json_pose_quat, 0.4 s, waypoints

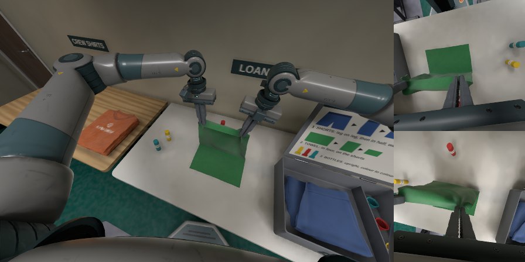R 525 -147 285, 3 15 -99, -24 -96 -15, 5. L 571 35 285, -4 -15 -99, 25 96 -15, 5. Base. Head 7 49. Camera 134 9 723, 65 8 -75, 12 -99 0
{"right": {"position": [0.525, -0.147, 0.285], "rotation": [0.077, -0.990, 0.121, -0.008], "gripper": 0.005}, "left": {"position": [0.571, 0.035, 0.285], "rotation": [0.012, -0.125, -0.989, 0.075], "gripper": 0.005}, "base": [0.000, 0.000, 0.000], "head": [0.121, 0.851]}

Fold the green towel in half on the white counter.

{"right": {"position": [0.565, -0.160, 0.243], "rotation": [0.072, -0.990, 0.122, -0.010], "gripper": 0.000}, "left": {"position": [0.613, 0.028, 0.242], "rotation": [0.009, -0.123, -0.990, 0.071], "gripper": 0.000}, "head": [0.121, 0.850]}
